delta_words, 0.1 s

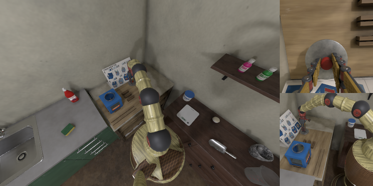R -100 926 856, -1 100 2, -77 0 -64, 28. Base. Camera 1030, 0 81 58, 100 0 0

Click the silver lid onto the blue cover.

R left 19 up 45 near 28 tipnear 1 close 12 B500500500
